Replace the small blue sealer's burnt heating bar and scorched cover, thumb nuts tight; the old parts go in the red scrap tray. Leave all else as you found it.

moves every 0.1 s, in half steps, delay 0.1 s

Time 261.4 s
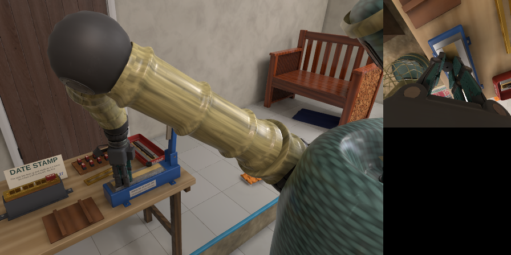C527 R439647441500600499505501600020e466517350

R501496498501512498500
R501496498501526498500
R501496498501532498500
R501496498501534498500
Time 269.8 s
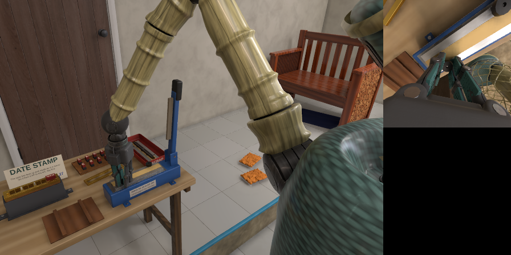C527 R439646441500600499598500478019e507489440

hold
R500498500501502498515
hold
hold
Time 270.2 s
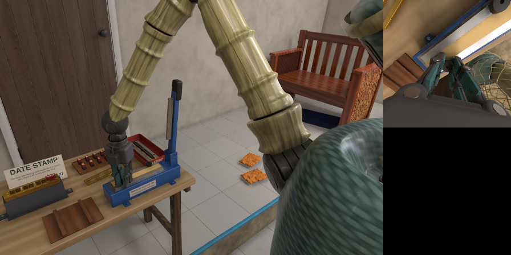C527 R439646441500600500597500475023e506489438

R496496502
hold
hold
hold
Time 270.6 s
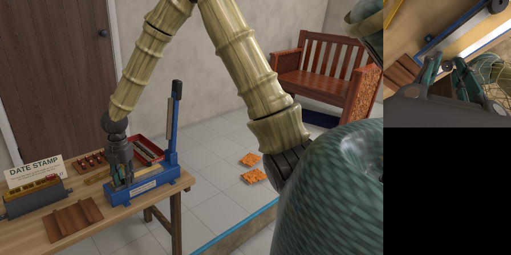C527 R439646441501600500597499475034e506489438

R501482498500500500540
R501462498502500501540
R501442496503506507540
R504436488505512514529
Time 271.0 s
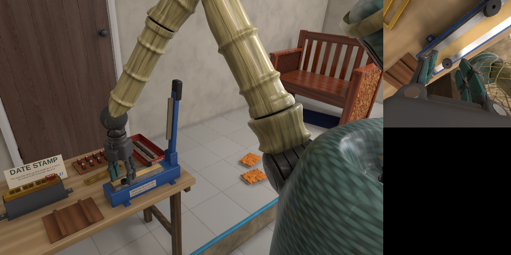C527 R439641442499600500597501475063e509487437

R504440481508516520500
R505450476508516526500
R508458471507518527500
R511460464506520526500
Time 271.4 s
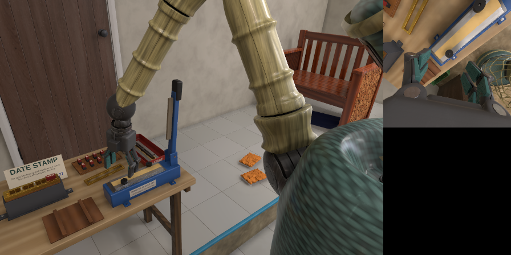C527 R440629437484598506592518464080e520477426

R515460452499524522500
R519460442496528516500e541470419
R521466444493526510500e529476405
R520472445490524503500e520482396
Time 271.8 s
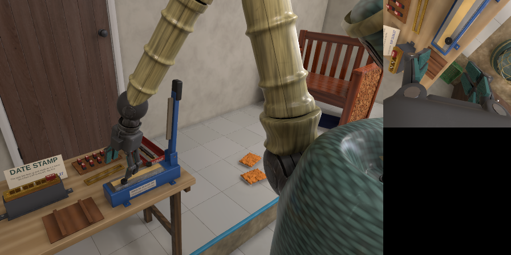C527 R444621427471595510579530447080e529470408

R517476446489522502500e518488397
R517476448489518502500e518494397
R517480456492514501500e516498406
R513486465494510501500e512500432
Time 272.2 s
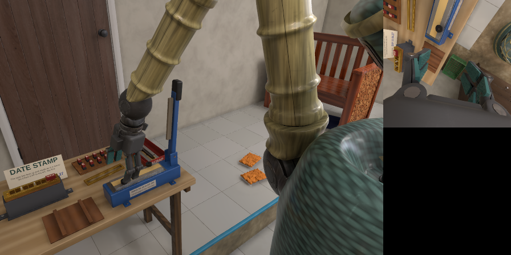C527 R448615416471595508570527434080e533467384

R506492477e508502459
hold
R500500500498500499500
hold
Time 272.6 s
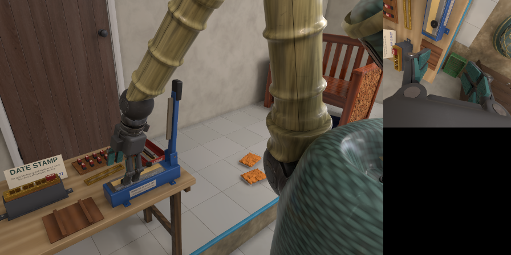C527 R450614412471595507568526431080e535467374

hold
R498510513500500497460
R491524530498500496460
R483542552498500489462
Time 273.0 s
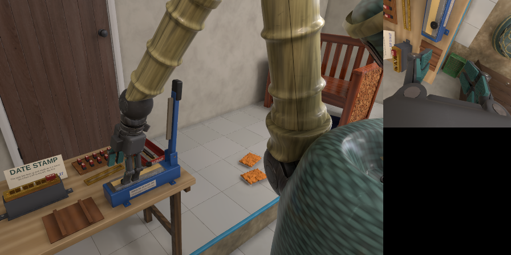C527 R449615414472596506568524431064e534467375

R478552565497500480500
R476558571494500474500e387542537
R476560574494500471500e378552535
R475560576494500474500e388556540
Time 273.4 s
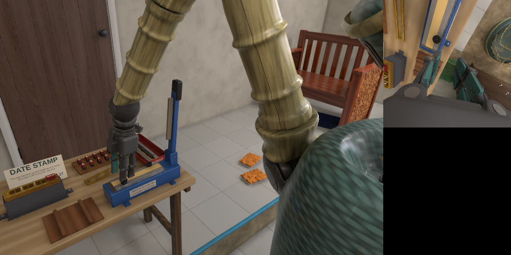C527 R444627428487599502571511430036e515473385

R477560570497500480500
R485556548498500489500
R494552525
R499540509
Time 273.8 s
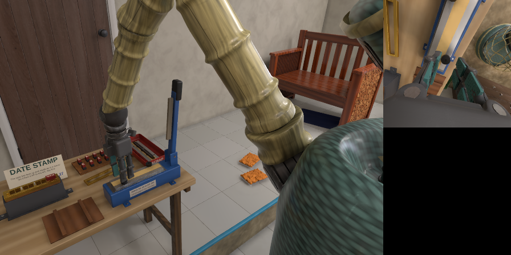C527 R440640441500600499572499430036e494484394

R500528500
R501514498
R501504498
hold
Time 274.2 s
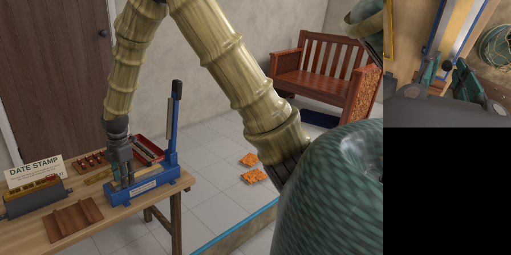C527 R439646442500600500572500430036e490488399

hold
hold
R498498499501500498475
hold
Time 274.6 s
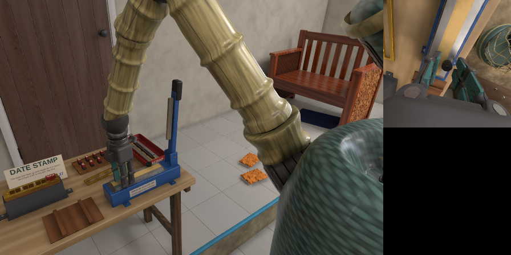C527 R439645441500600500572500430036e490488399

R501500498
hold
R502500501
hold
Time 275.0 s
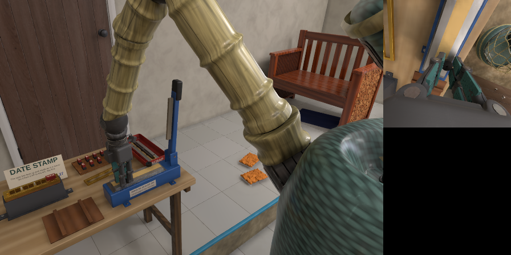C527 R439645441500600500571500430020e489488398

hold
R502500501500514500500
R502500501500526500500
R502500501502532501500
R502500501502534501500e485508467
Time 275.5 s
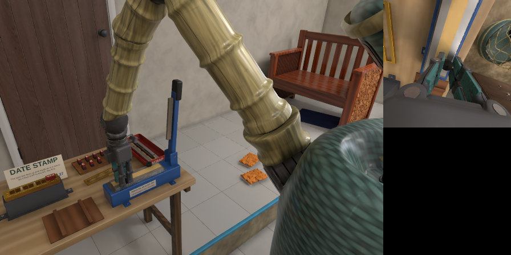C527 R439645441500600500565500424020e489488397

R502500501500536500500
R502500501501534498500
R502500501501522498500
hold
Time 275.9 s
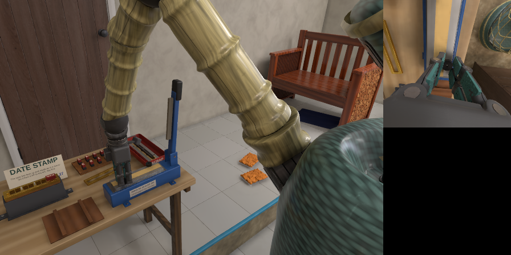C527 R439645441500600500546499411020e486489391

hold
R502500501502504501514
hold
hold
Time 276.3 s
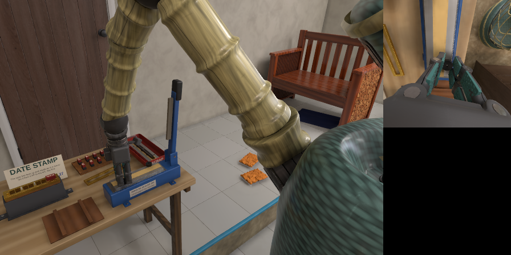C527 R439645441500600500543500410023e486490390

hold
hold
hold
R502480501500500500540
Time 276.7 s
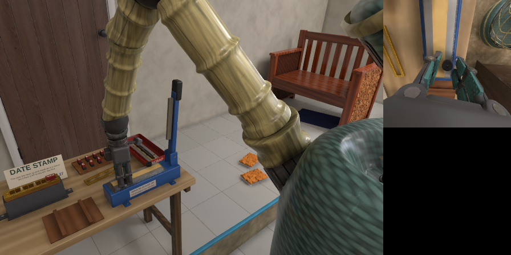C527 R439645441500600500542500409034e486490390

R501462498500502500540
R502444494503508507540
R501436488505512514530
R504440481506514519500
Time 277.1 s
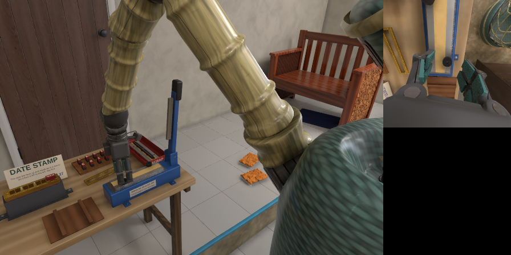C527 R439638441498600501540502408074e491486386

R506452475507516525500e570460474
R509460470507518527500
R511464464506522526500
R516462455499524522500
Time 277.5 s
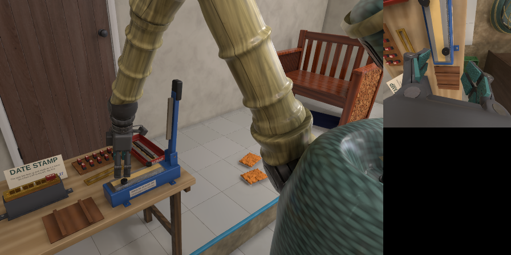C527 R441627436481598507527512404080e506477381

R518462444494526515500
R523464438491528509500
R524468433489528505500e543494413
R521474436489524502500e538500419
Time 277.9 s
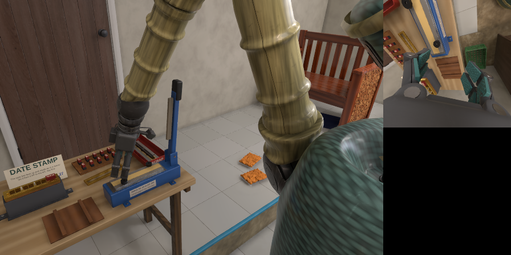C527 R445619425471595509506511401080e520472371

R519478447489518502500e532502435
R514484463492512501500e527502453
R509490477496506499500e518502471
R505496486e508502489
